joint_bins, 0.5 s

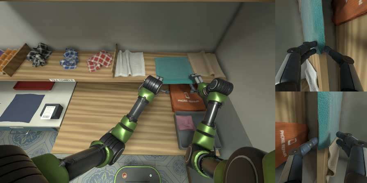R joints 24 11 108 15 -101 -33, 635 -358 357, 86 22 -45, 44 11 89, 47, tips 0 -16 146, 12 47 146, -12 49 147. L joints -36 22 94 -5 -92 11, 638 -143 359, 81 -36 -45, -41 18 -89, 18, tips 0 16 146, 12 -18 147, -12 -20 147. Torso joints 806. Base. Head 0 54. Camera 107 -2 1002, 58 0 -82, 0 -100 0

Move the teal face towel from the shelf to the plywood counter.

127 130 128 128 126 129 75 128 135 128 128 128 128 128 128 128 128 130 128 128 126 128 0 128 122 128 128 135 128 128 134 128 128 128 128 128 128 128
